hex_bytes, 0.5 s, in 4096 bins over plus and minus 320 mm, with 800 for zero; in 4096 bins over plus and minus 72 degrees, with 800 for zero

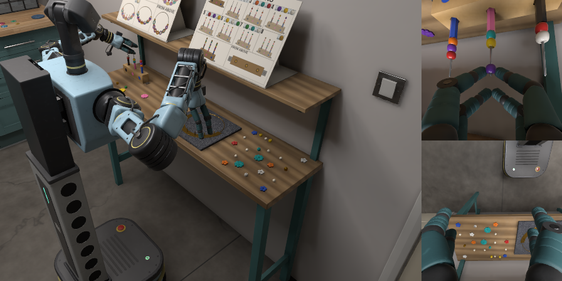R -56 635 974, 0 100 0, -67 0 74, 112, tips 19 -66 131, 19 66 131, -19 66 131, -19 -66 131. L -416 740 1889, 75 55 36, -44 0 90, 9, tips 18 11 131, 19 -14 131, -19 -7 130, -19 8 130. Base. Camera 1706, 0 58 81, 100 -1 0

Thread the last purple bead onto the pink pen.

80080080080080080000080080080080080080080080080080080080086580283F800800800FFF8008068027FD7F4804800800800800800800800800800
